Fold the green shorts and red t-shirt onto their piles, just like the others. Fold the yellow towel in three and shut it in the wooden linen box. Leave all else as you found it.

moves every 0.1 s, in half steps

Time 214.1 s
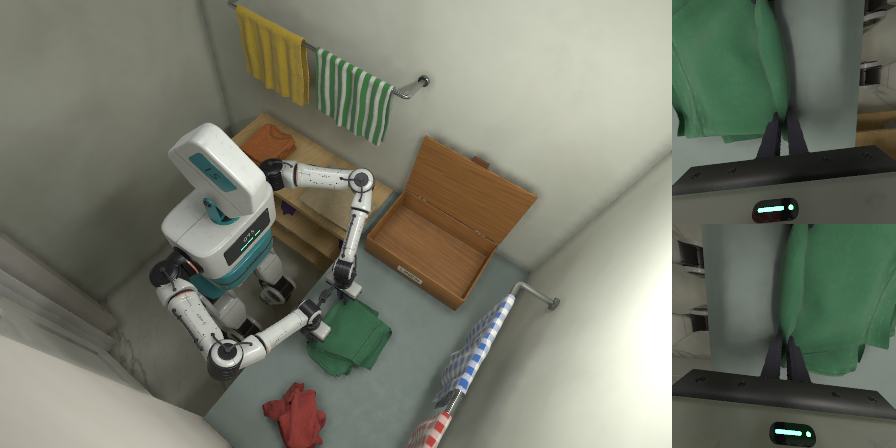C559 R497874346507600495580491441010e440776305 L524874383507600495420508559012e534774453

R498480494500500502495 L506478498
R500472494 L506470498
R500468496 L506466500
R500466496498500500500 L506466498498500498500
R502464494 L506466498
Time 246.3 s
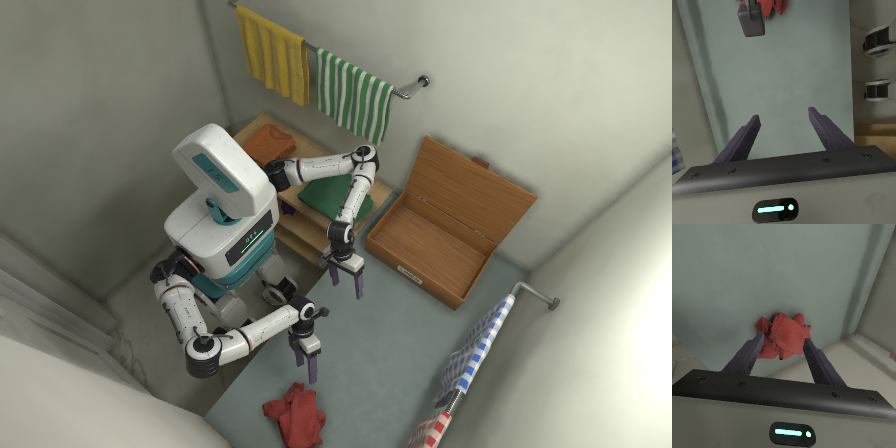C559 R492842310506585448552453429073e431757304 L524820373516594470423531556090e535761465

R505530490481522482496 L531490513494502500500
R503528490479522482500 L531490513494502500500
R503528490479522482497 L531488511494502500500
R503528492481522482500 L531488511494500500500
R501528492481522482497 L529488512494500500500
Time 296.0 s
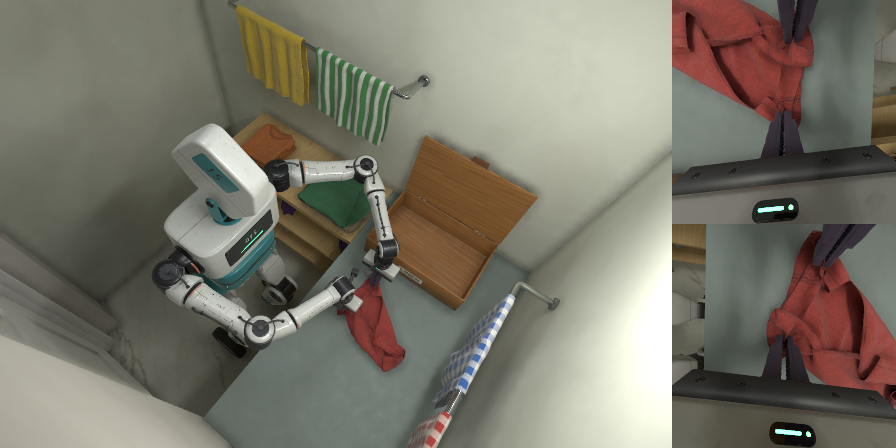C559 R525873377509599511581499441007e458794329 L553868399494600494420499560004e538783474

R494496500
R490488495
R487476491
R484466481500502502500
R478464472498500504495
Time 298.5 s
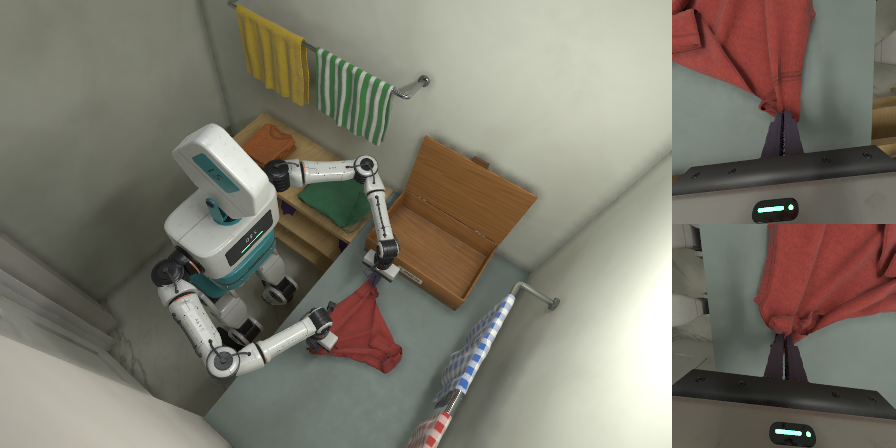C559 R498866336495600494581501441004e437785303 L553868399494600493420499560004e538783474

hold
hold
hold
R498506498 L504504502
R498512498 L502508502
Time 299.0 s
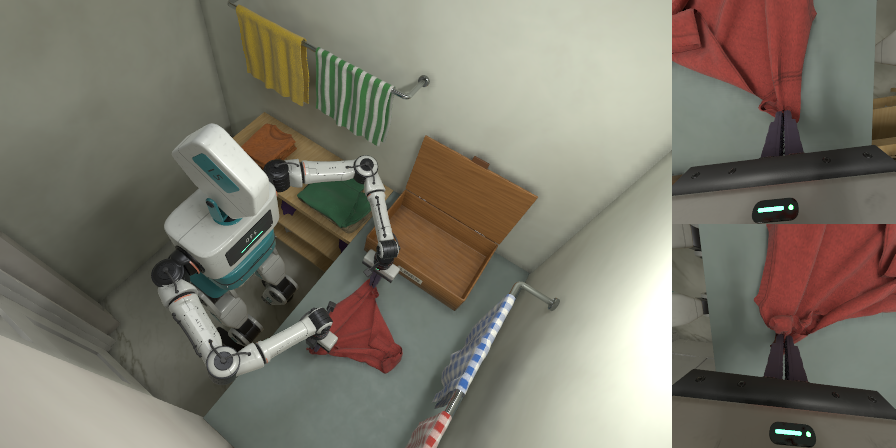C559 R498866336495600494581501441004e437785303 L553868398494600493420499560004e538783474

R500520498 L502516502
R500524500 L500520500
R500520500 L500518500
R500514500 L502512502
hold
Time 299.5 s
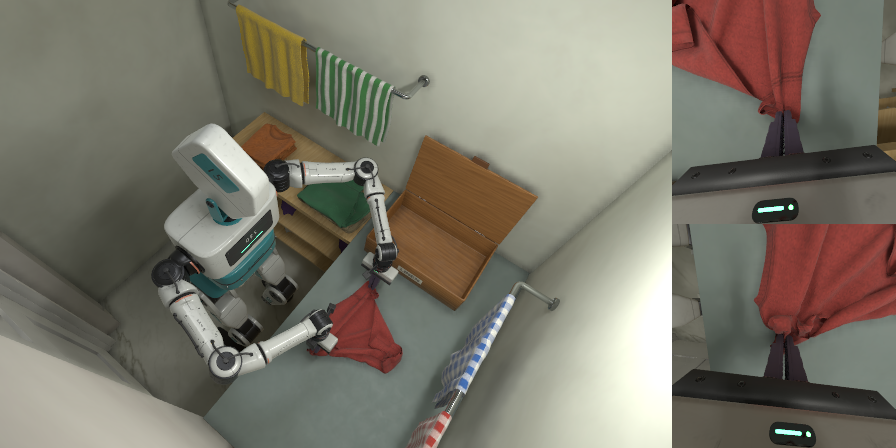C559 R498871336495600494581501441004e438787304 L552872398494600493420499560004e538785473

hold
R498502498
hold
R500502498498500502536 L502502502500500498537
hold
L504500502
R498500498500502500500
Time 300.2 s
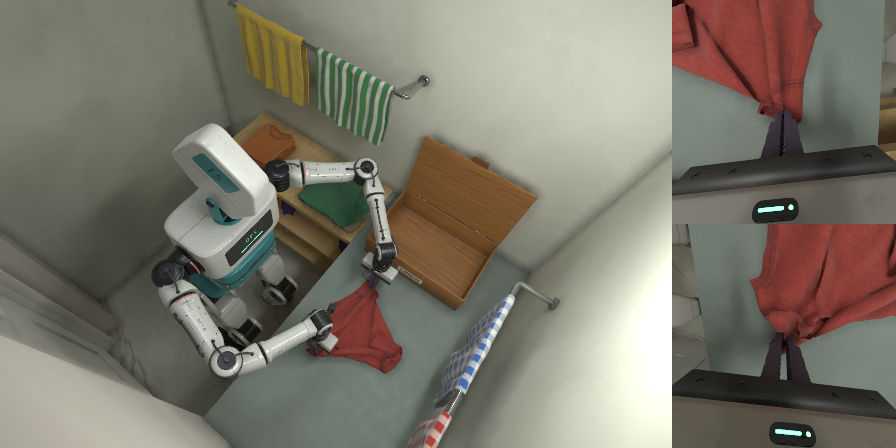C559 R498871336494600493581501441009e438788304 L552872398494600493420500560004e538785473

hold
R500500502500500500500
hold
hold
hold
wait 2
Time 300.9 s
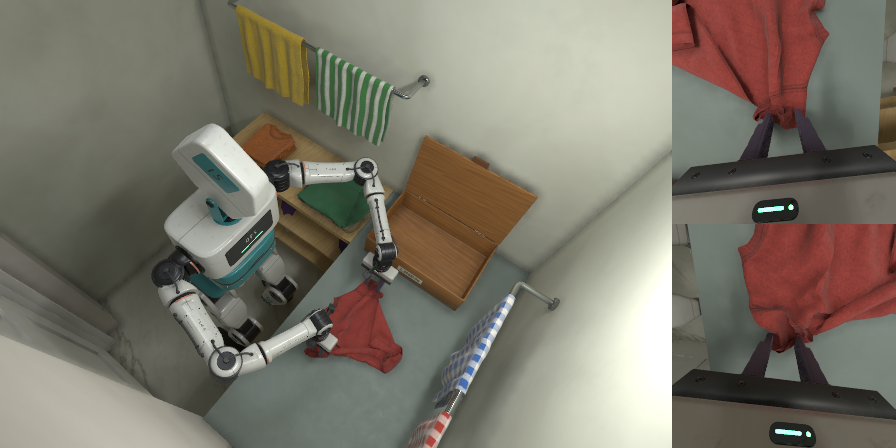C559 R498871336494600493580501441040e438788304 L553872398495600493420500560041e538785473

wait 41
R500496500 L500496500
R500490500500500500503 L498490500500500500503
R500482500 L498480500
R500474502500500500507 L496472498500500500507
R498464502 L492462497
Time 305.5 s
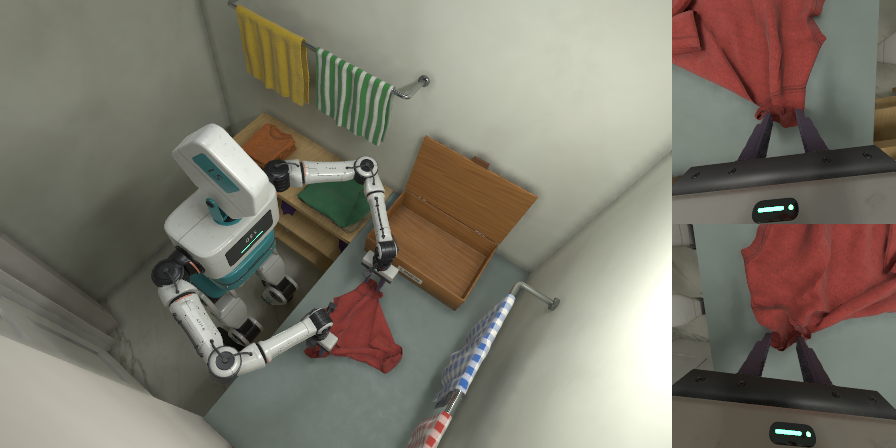C559 R498868336494600493580501441047e438786304 L552868398495600493420500560048e538784474

R496456502500500500503 L488456495500500500503
R494456502498500498500 L483454493500500498500
R494458502 L477456490500500496500
R490462501498500498500 L471460488502500494500e501476490
R488466501496500496500 L465466485503498492500e501476488
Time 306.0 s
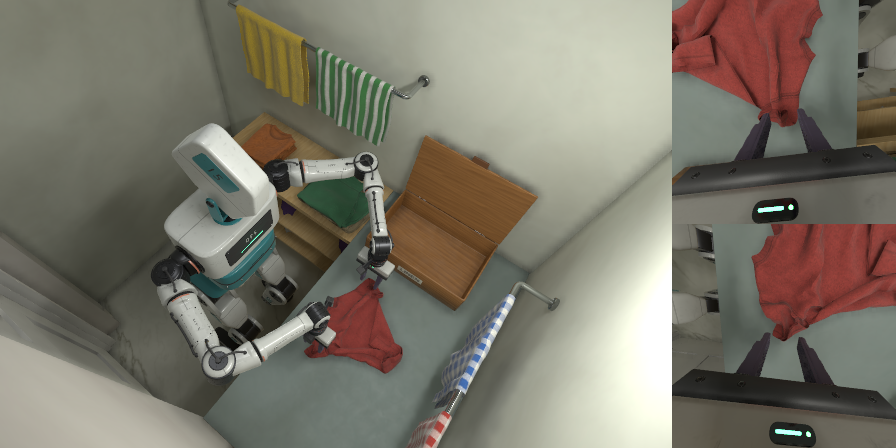C559 R496856336496600492581498441050e435779302 L547856396498600494420502560051e538779474

R486472501496500496500 L461472483501498492500e501482488
R484478503496500496500 L459476483500500494500e499482482
R484482503496500496500e487488493 L457480480500500494500
R482484503498500498500 L457486482500500494500
R484486501498500498500 L463488485500500496500
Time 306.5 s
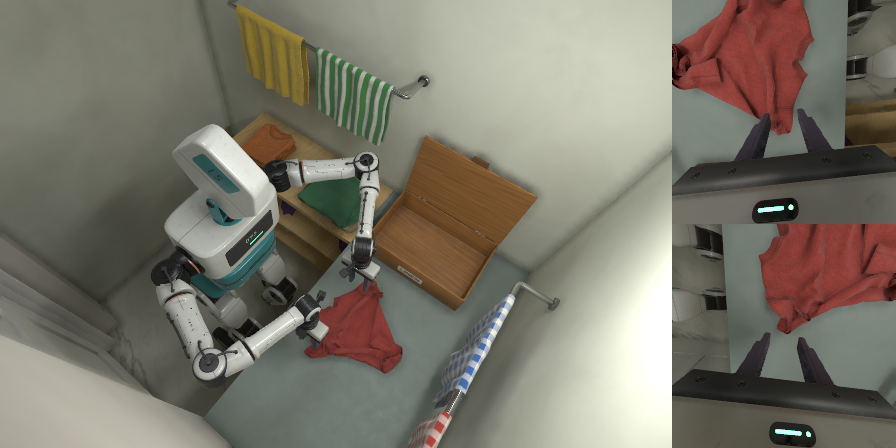C559 R492850337501599489580493441050e431775300 L537850391505600494419507559051e538773469

R486494501498500498500 L471496490502500498500
L481498490
R496498502 L489498493500500498500
L494498498
hold
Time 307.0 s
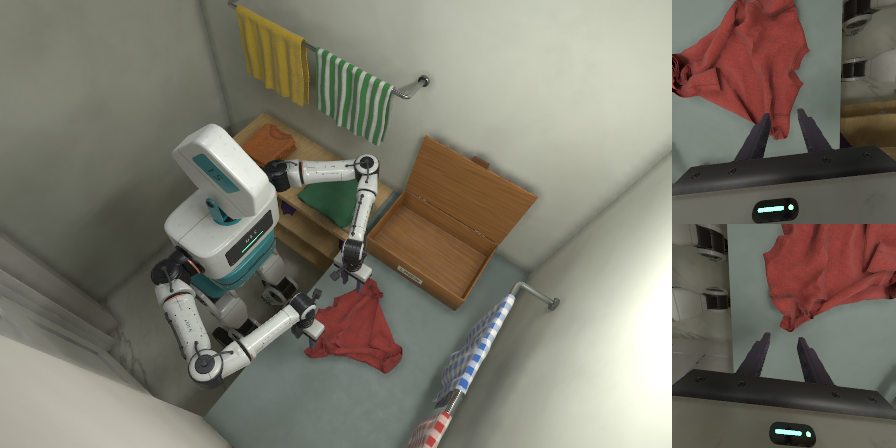C559 R490849337502599488580491441050e430775299 L530849389507600495420509559051e538772465

hold
hold
R502502504
R503502510 L502502502500502500500
R505506518 L502506506500504502500
R506508529502500498497 L501510508500506502497
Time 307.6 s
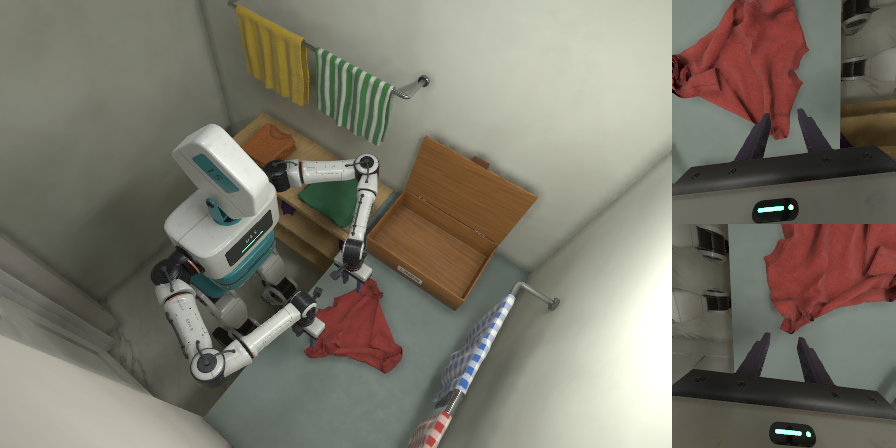C559 R490849339502599488580491441050e432775300 L531849389507600495420508560051e538773466

R509512539 L503512510500508500500
R510516545504500498500 L503516512500510500500
R510522547504500498500 L503520512500510500500
R512524547504500498497 L505524510500512500497
R510528545504500498500 L505530510502512500500
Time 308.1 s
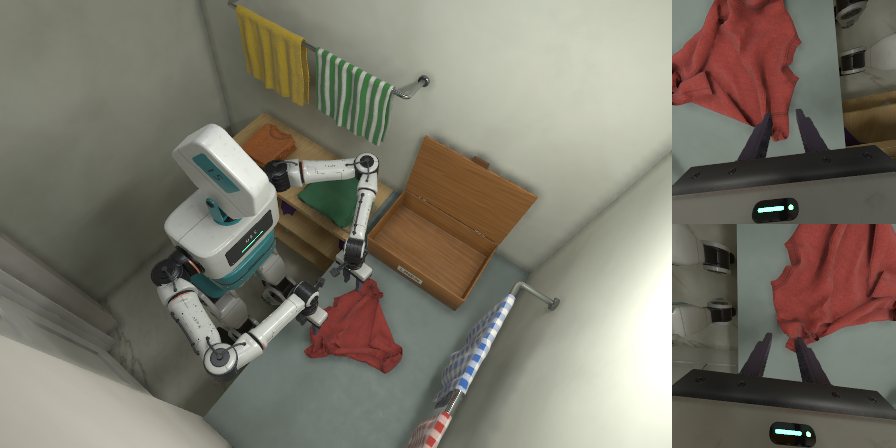C559 R493854351503600491580492441044e438778304 L531854392506600494427508567045e538775469

R509534541504500496500 L503536510502512502500
R507540533504500496500 L501540508500514502500
R506546527506500497500 L502544506500516500500
R505548516 L502548504500512500500
R502548504502502498497 L500548500500506500500
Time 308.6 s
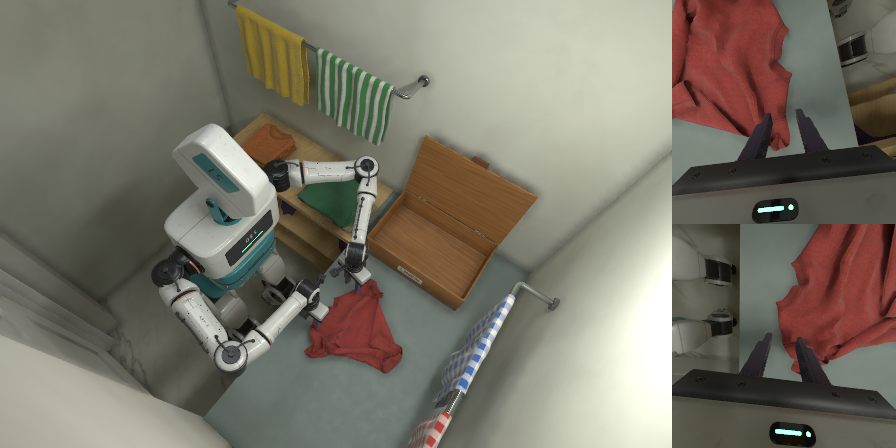C559 R495866360505600495580493440044e442785307 L532866394504600495436507576045e538781470

R502542500500500500497 L500542500
R500534500500500500500 L498532500
R498524500 L500522500
R500512500 L500514500
R502506500500500500497
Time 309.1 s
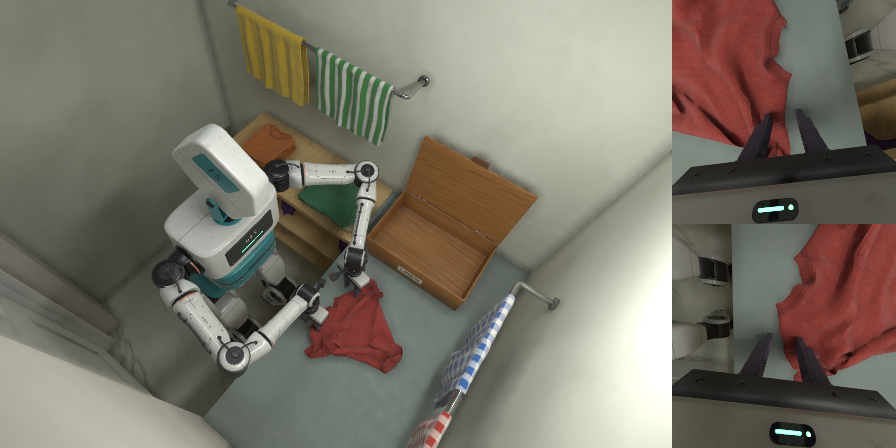C559 R495874360505600495579493440044e442790308 L532873394504600495436507577045e538785469

L500502500
R500500500500500500497
hold
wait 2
L500502500
R500502500 L500504500
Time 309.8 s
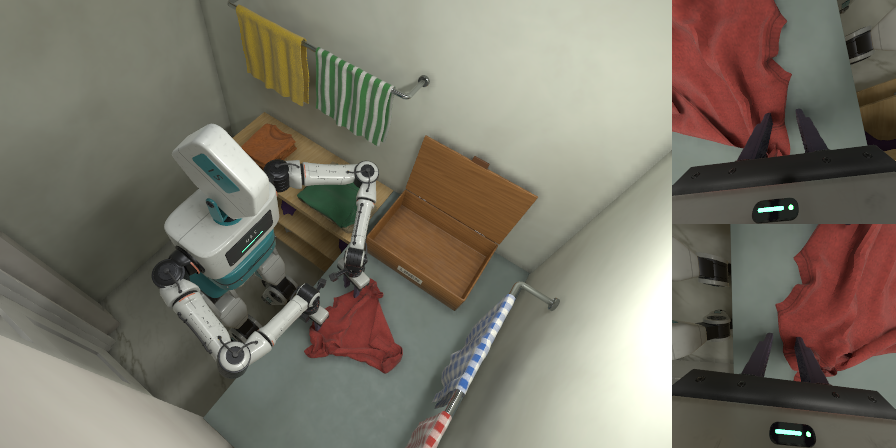C559 R495874360505600495579493440041e443790308 L532874394504600495436507577045e538785469

R500504500 L500506500
L500506500
R500502500 L500506500
R500502500 L500506500
R500504500 L500504500
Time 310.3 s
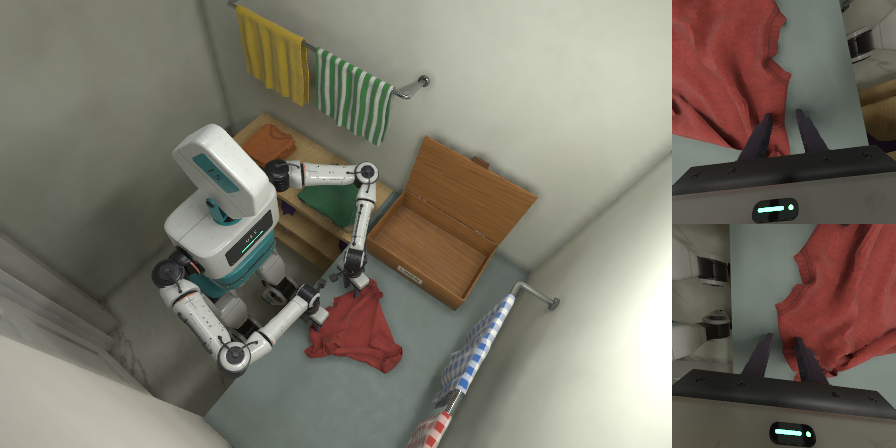C559 R495875360505600495579493440041e443790308 L532876394504600495436507577045e538786469

L500504500
L500506500
hold
R500502500
hold
R500500500
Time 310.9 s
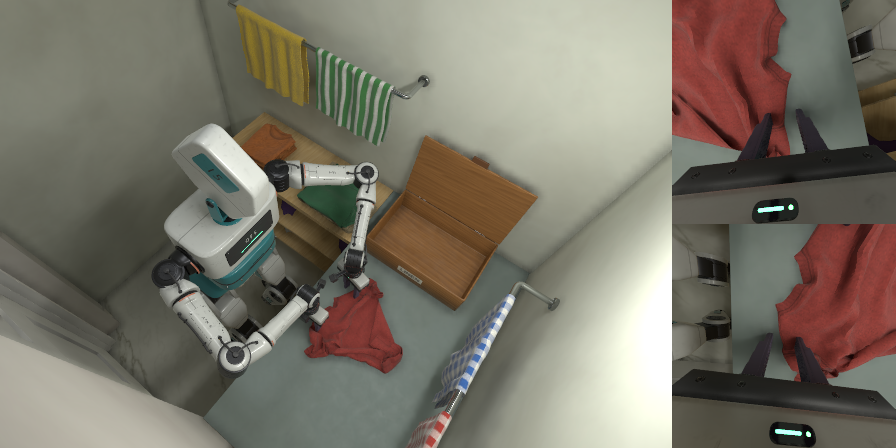C559 R495875360505600495579493440041e443791308 L532876394504600495436507577045e538786469

R500500500
R500502500
R500504500
L500504500
R502504500
hold
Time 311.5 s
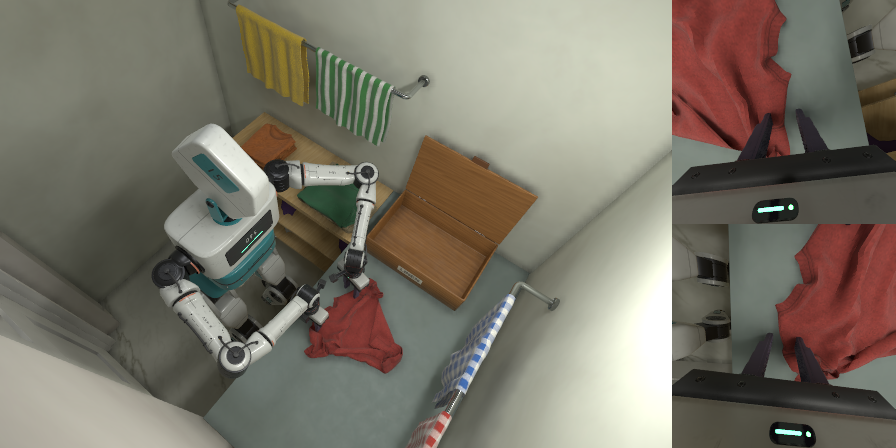C559 R495876360505600495579493440041e443791308 L532876394504600495436506577045e538786469

R500504498500500500497 L500506500498500500496
R502504498 L502506498
R502504496 L502506496500500500492
R504504496 L505504492
R506504495500500498493 L507504491498500500496
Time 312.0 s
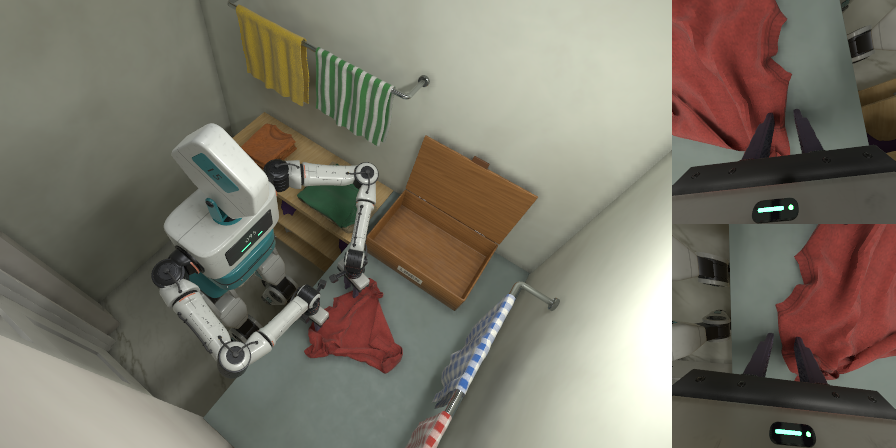C559 R495876360505600496580493440031e443791308 L532876394504600495436506577034e538786468

R506504495 L507504493
R504504494500500500496 L506504495498500498496
R507504493 L506504495
R507506493498500500495 L504506494500502500496
R506506495
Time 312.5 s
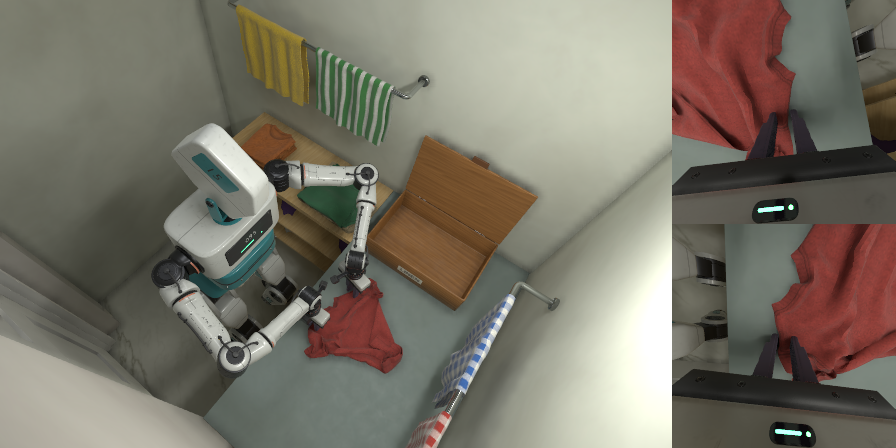C559 R496876359505600496580493440023e443791308 L533876393504600495436506577026e538786467

R504506496500500498497 L504506494498500500496
R506506495 L504506494
R504506494500500500497 L504506494500500500495
R506506495
R504504494498500500497 L504506496500500500497
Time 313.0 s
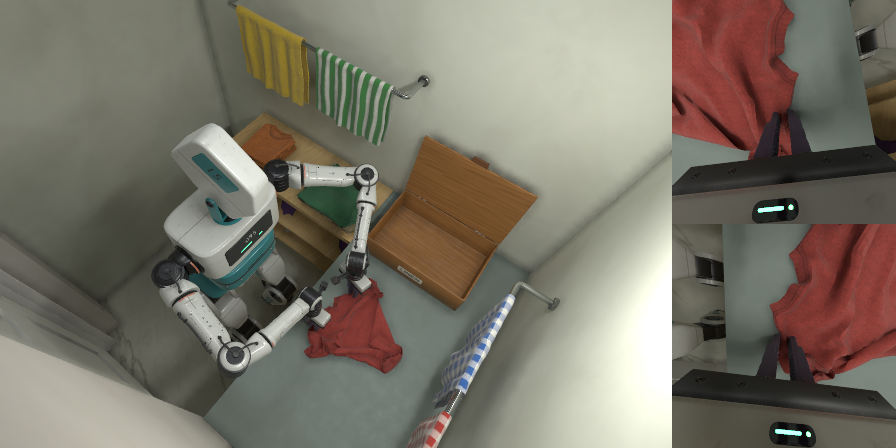C559 R497876358506600496580493440014e442791308 L534876392504600494436507577013e538786467

R506506495 L504506494
R504506496500502500493 L504508496500500500494
R502506496500502500493 L502508498500500500494
hold
R500508498 L500508500500500502495
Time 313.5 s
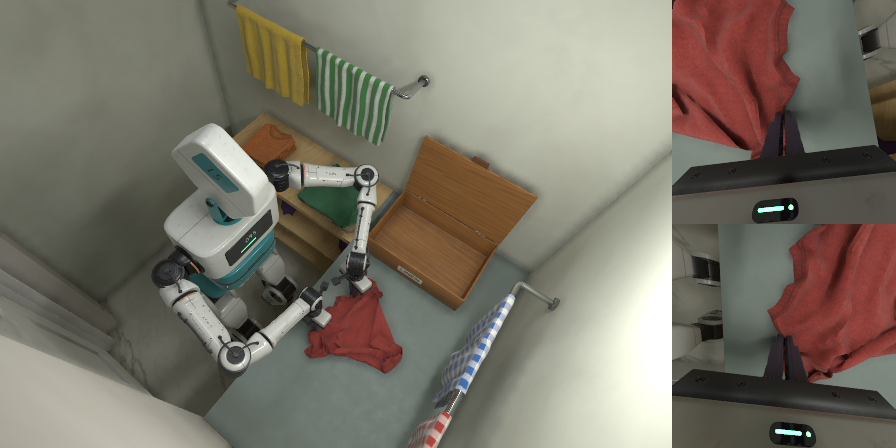C559 R498876358506600495579492440005e443791308 L534876391505600494436507577005e538787466

hold
L500506502
hold
L502508500
hold
R500506498
hold
R500508498
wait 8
R500506498
hold
R500508498
hold
L502506502
hold
L502508500
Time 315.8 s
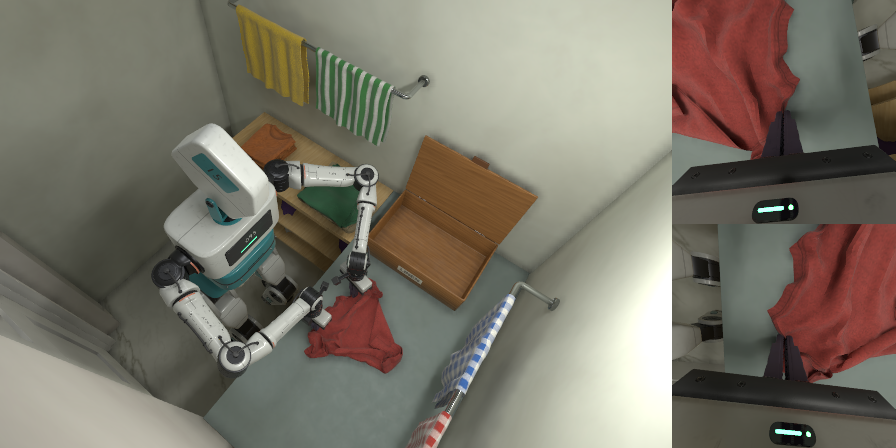C559 R498876358506600495579492440005e443791309 L534876391504600494436507577003e538787467

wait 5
R500506498
hold
R500508498
L502506502
hold
hold
L502508500
hold
hold
hold
hold
L502506502
hold
hold
R500506498 L502508500
hold
R500508498
hold
hold
L502506502
hold
hold
R500500496 L502498500502498500500
R501488492500504500500 L502488500502496498500
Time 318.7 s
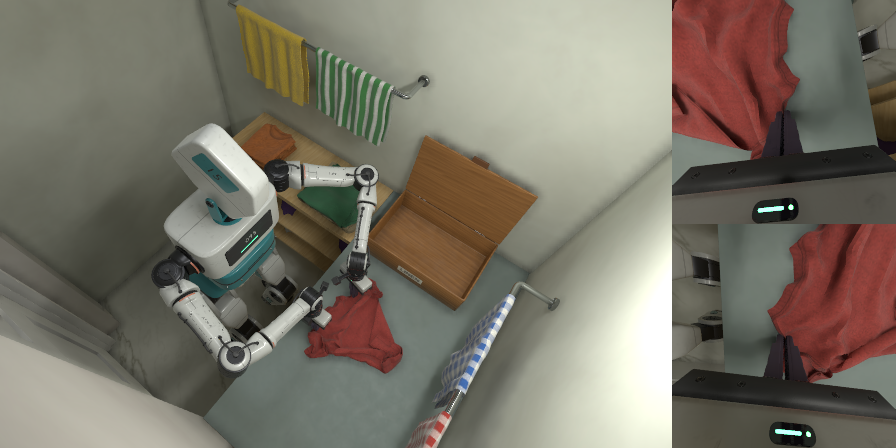C559 R498876358506600495579492440004e443791308 L534876391504600494436507577003e538787466

R503468486500510500495 L502470500500492498500
R505448484500512500500 L504450498498490498500
R508432479498512498500 L506430497498488498500
R510418473496512498500 L506418495498488496500
R515412469494504496500 L509412489497490494500e498456502
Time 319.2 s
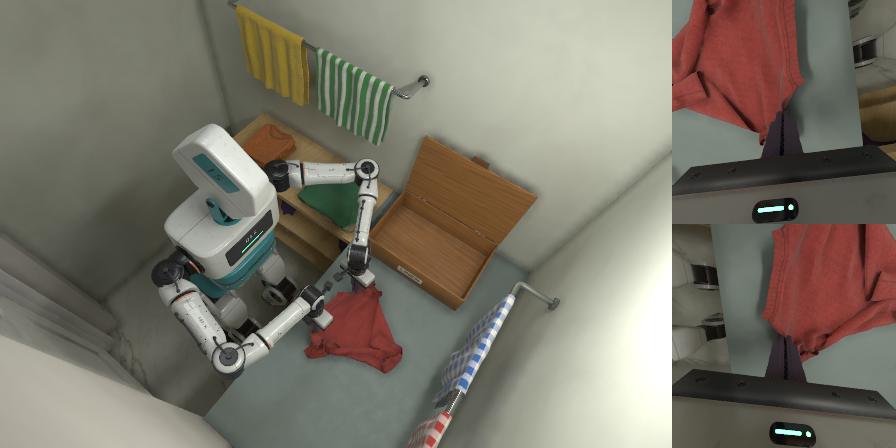C559 R499861352507600493573491432002e440783306 L536860390508599493429510570003e538780468

R519410467493498491500 L513412485495492492500
R519410465493496491500 L516410481493494491500
R519410463491496491500 L518410477491496491500
R521412464491496491500e486448497 L520412476491496491500
R523410464491494491500 L518412471493494491500
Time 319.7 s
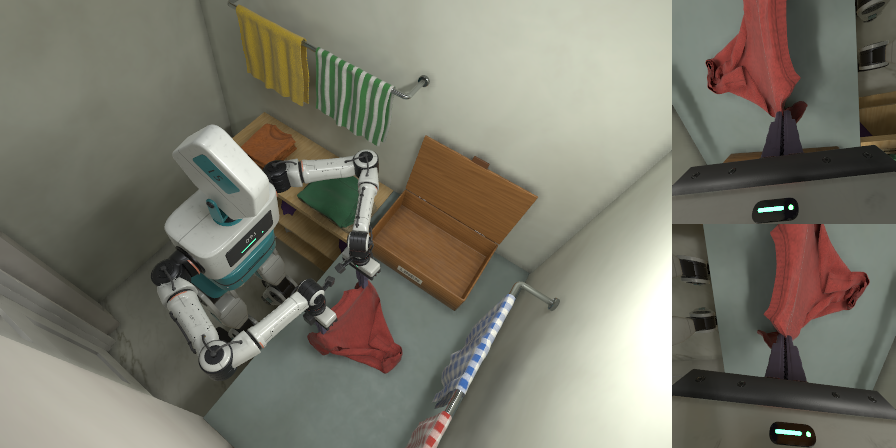C559 R505836343516598487573480435002e436770304 L540836385516598486427521565003e537770469

R525412462491494491500 L521412470493494489500
R525414462491496491500 L523412468493496489500
R525412462491496491500 L525410468491496491500
R527410462491496489500 L525412468491494491500e490460481
R529412460491496487500 L525414468491496487500e488458481
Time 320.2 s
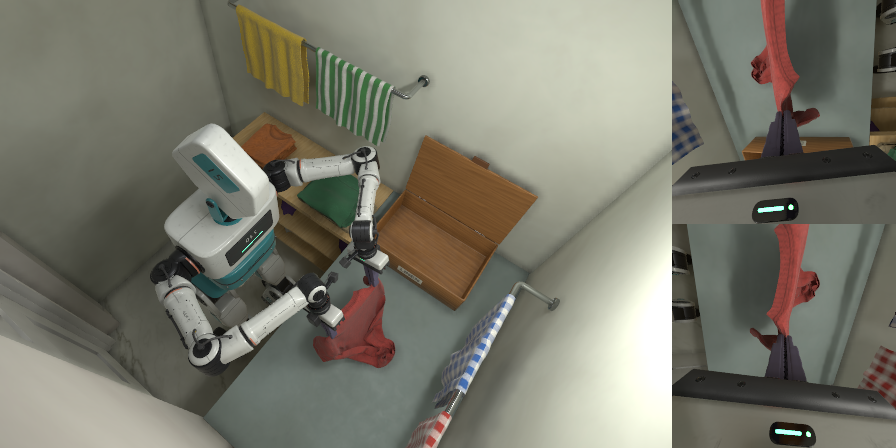C559 R511813333524595481574470440002e433759305 L546813377524595481426531560003e535759463

R529414458489498487500 L525414468491498485500e488462481
R531414458487498485500 L529414466489498485500e488468481
R533414461487498485500 L531412462487498485500e486468479
R533414459489498485500 L533414463487498485500e484468477
R536414457489498485500 L533414461487498485500
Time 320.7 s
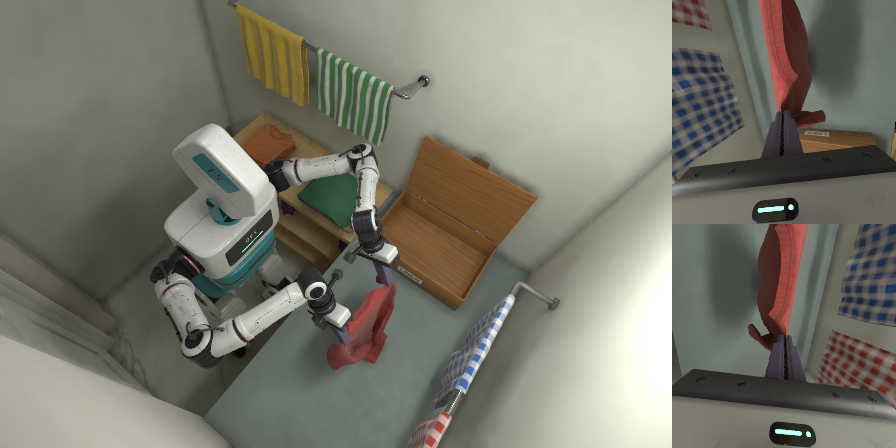C559 R521787321537589472570454446002e432750308 L554787367538588472430547554003e531750457

R538416457487498485500 L533416459489498485500
R538416457487500485500 L535416459489498483500
R538418455487500485500 L537418459487498483500
R537422459489498485500 L535422459487498485500
R533434465489498485500 L531434462491498487500e476474470
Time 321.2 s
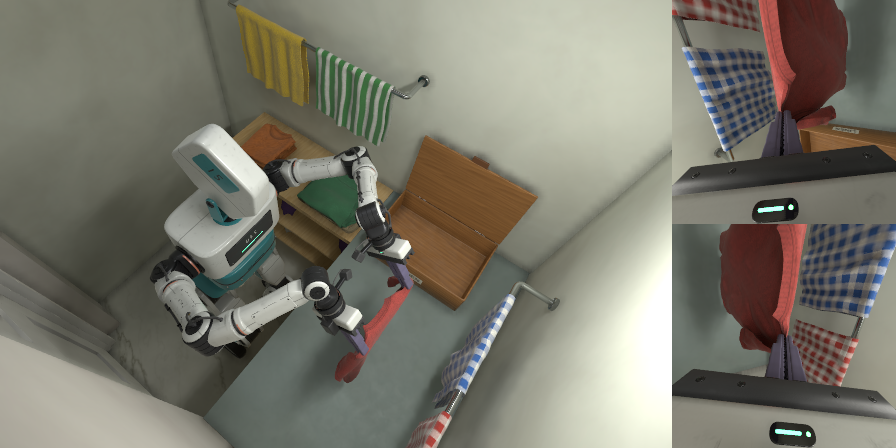C559 R531764309548580464564440453002e434743314 L564764355549579464437561547003e526743447

R527448470491500489500 L527446470493500489500
R518464479495500492500 L518464479495500492500
R511478489496500496500 L511480489
R504490494 L504490496496500498500
R502496498498500498500 L502496500
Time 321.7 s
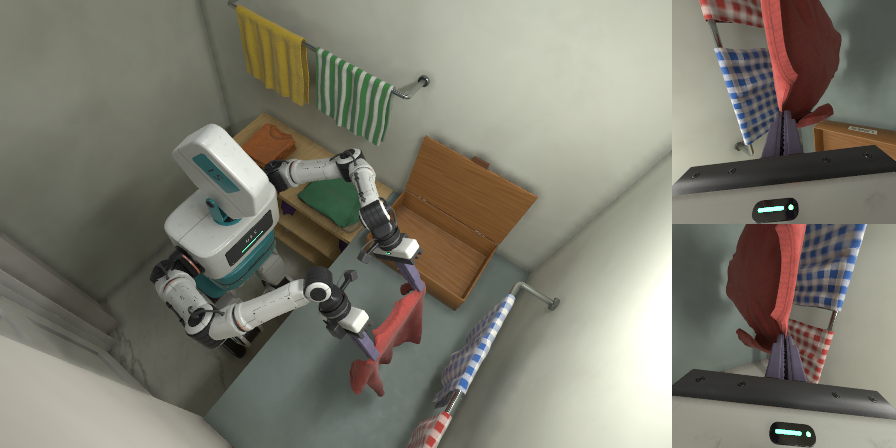C559 R536755304553575461561434456002e435740317 L568755350554575461440566545003e523739443

hold
hold
hold
hold
L500500500
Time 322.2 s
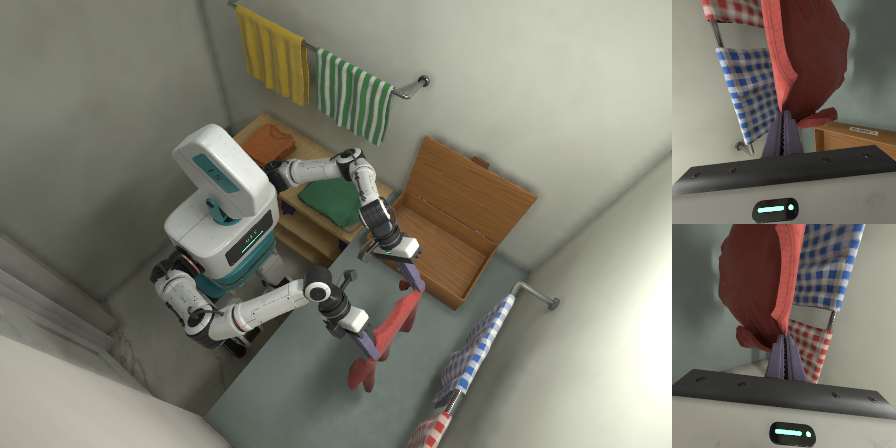C559 R536755305554575461560433456002e435740317 L568755350554574461440567544003e523740443

hold
hold
hold
hold
hold
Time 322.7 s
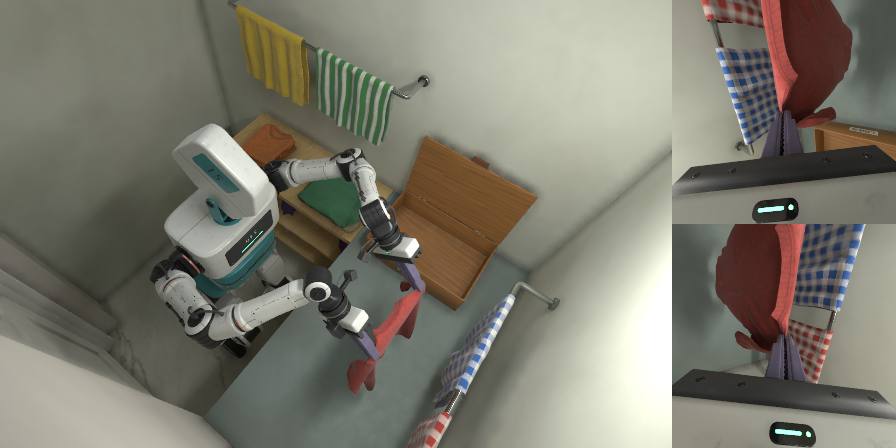C559 R536755305554575461560433456002e435740317 L568755350554575461440567544003e523740443

hold
hold
hold
hold
hold
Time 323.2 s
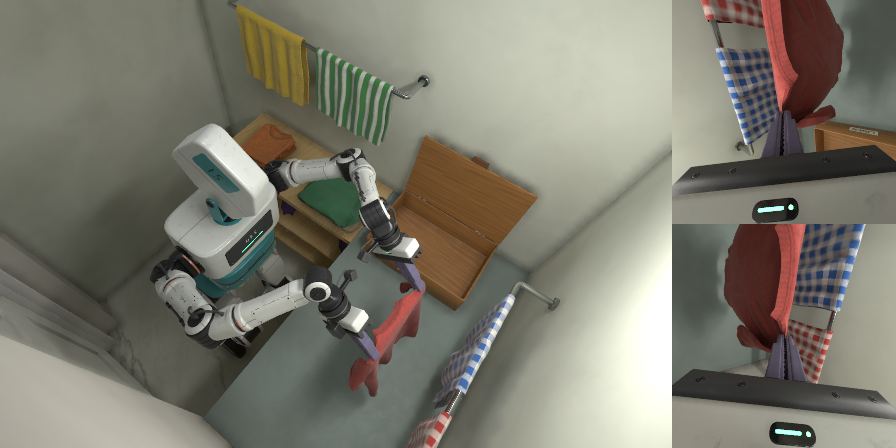C559 R536755304554575461560433456002e435740317 L568755350554575461440567544003e523740443

hold
hold
hold
hold
hold
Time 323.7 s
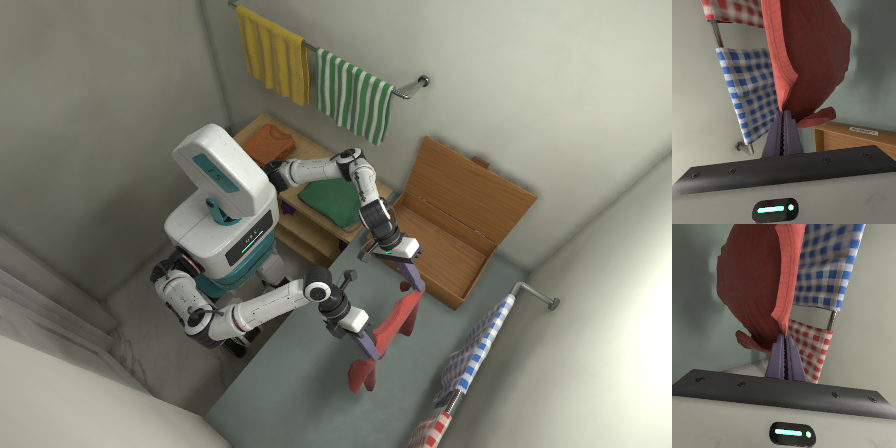C559 R536755305554575461560433456002e435740317 L568755350554575461440567544003e523740443

hold
hold
hold
hold
hold
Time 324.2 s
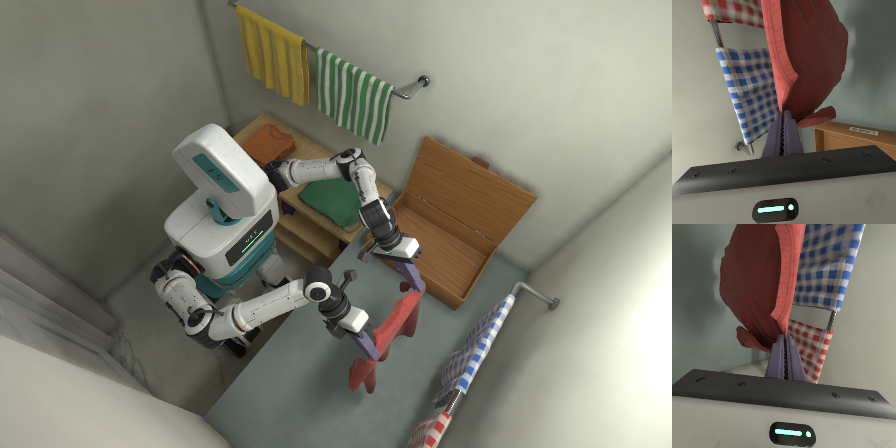C559 R536755305554575461560433456002e435740317 L568755350554575461440567544003e523740443

hold
hold
hold
hold
hold
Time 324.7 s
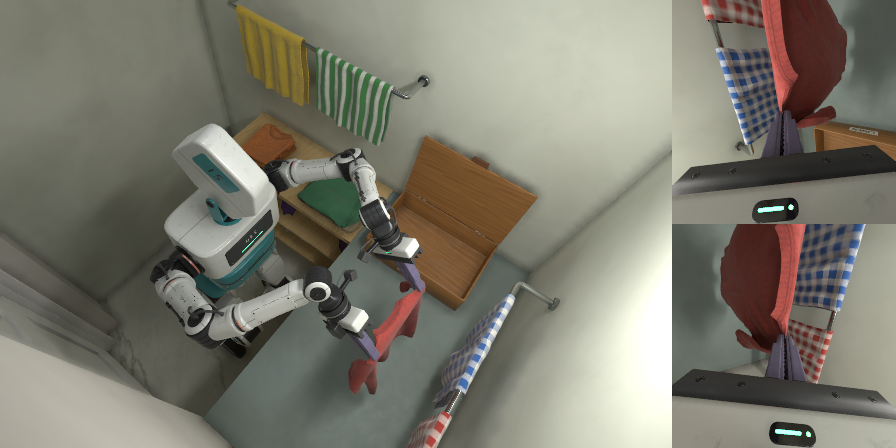C559 R536755305554575461560433456002e435740317 L568755350554575461440567544003e523740443

hold
R504500496 L504500496
R509500493 L511500493500500498500
R517502487498500498500 L519502486
R526504480 L528502480498500496500
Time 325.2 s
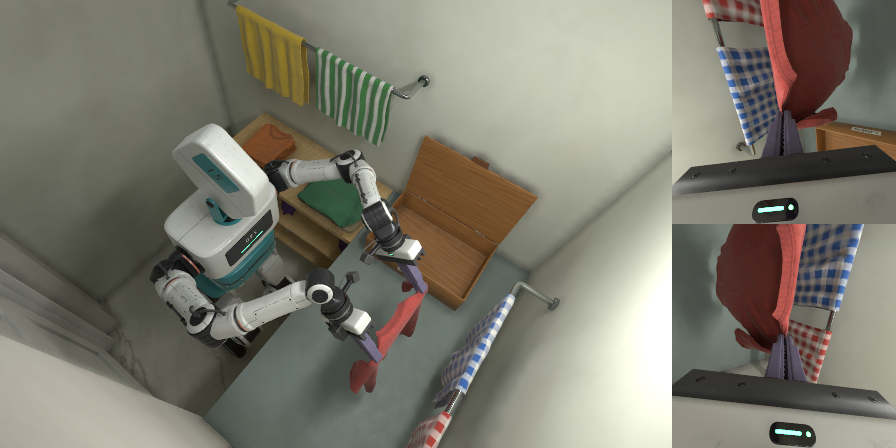C559 R538755303554574460560433456002e436741318 L571755349554574461440567544003e523740441

R536506473496500496500 L536506473496500496500
R543508469495500494500 L545508470495500494500
R545512466495500494500 L547514466495498494500
R545518466495500492500 L547518466495498492500
R543524467493500491500 L545526468495500492500
